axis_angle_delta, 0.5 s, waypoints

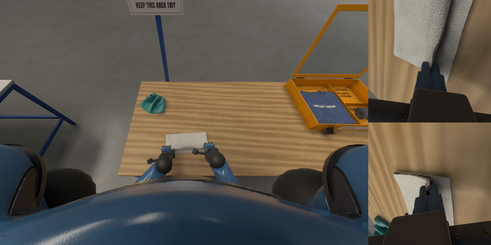R 352 -138 33, 57 4 -82, -82 -6 -57, 4. L 335 100 33, 57 4 -82, -82 -6 -57, 4. Base. Head 0 60. Camera 96 0 788, 50 0 -87, 0 -100 0

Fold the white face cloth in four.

right position: 0.0 0.0 -0.4; rotation: 0.55 -0.77 -0.33 0.1; gripper: 0.0
left position: 0.0 0.0 -0.4; rotation: -0.34 0.86 0.37 0.1; gripper: 0.0
base: -0.1 0.1 0.0
head: 0.1 -0.1
